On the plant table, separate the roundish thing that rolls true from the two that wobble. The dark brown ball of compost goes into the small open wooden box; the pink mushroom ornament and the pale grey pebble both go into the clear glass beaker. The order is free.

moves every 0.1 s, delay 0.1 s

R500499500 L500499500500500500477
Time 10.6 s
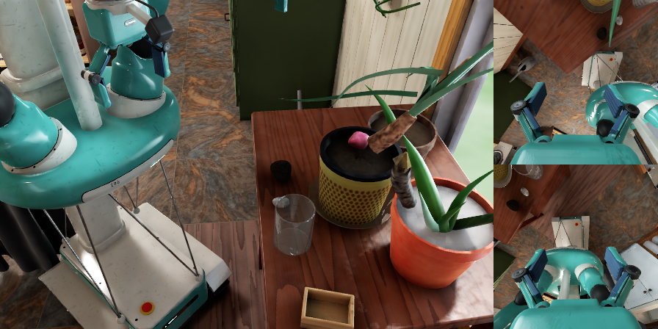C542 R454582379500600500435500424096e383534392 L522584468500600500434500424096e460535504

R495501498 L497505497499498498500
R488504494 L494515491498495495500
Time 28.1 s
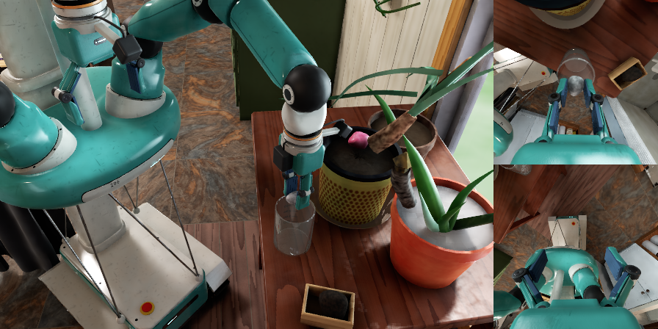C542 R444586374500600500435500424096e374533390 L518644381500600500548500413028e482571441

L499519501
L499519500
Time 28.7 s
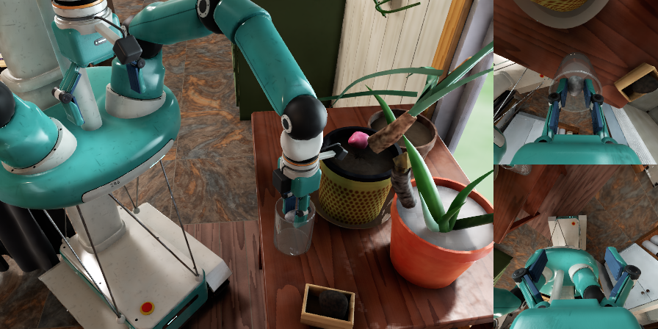C542 R444585374500600500435500424096e374533390 L518657381500600500548500412028e484577440

L499519501
L500519500
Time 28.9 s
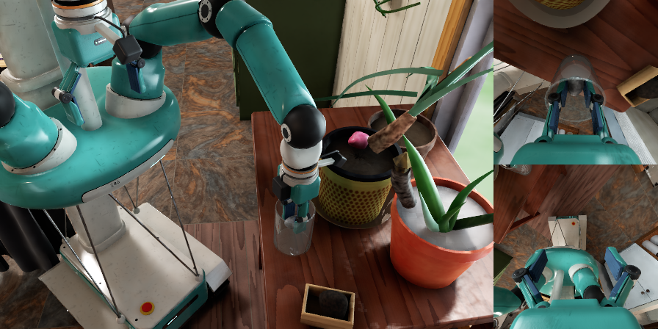C542 R444585374500600500435500424096e374533390 L518662382500600500548500413028e485578439

L500516500
L500512500
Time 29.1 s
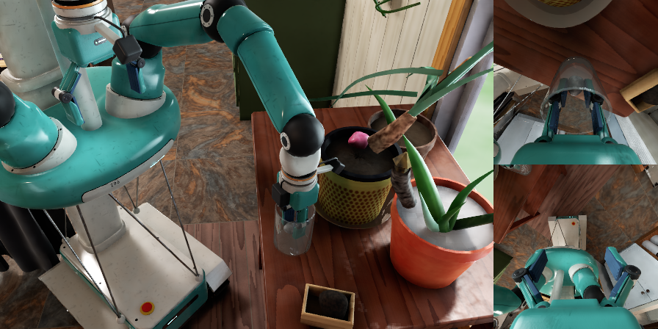C542 R444585374500600500435500424096e374533390 L518666381500600500548500413028e485581439

L499506501
hold
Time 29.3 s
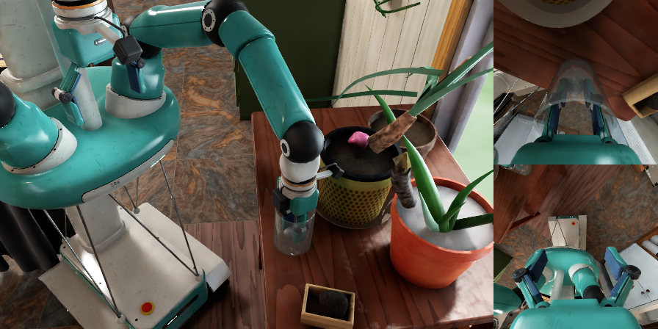C542 R444585374500600500435500424096e374533390 L518669381500600500548500412028e486582438

L500498500
hold
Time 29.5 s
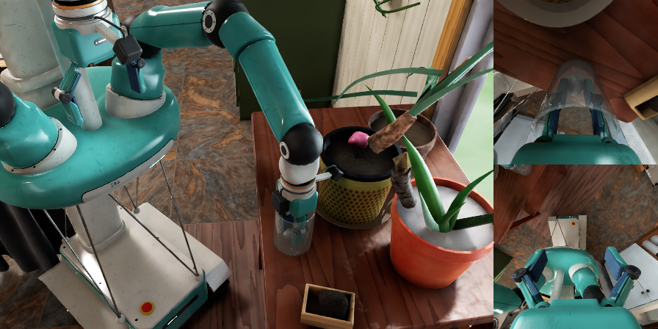C542 R444585374500600500435500424096e374533390 L518669381500600500548500413028e486581439

L499499500500500500510
L499498501500500500505
L500498501
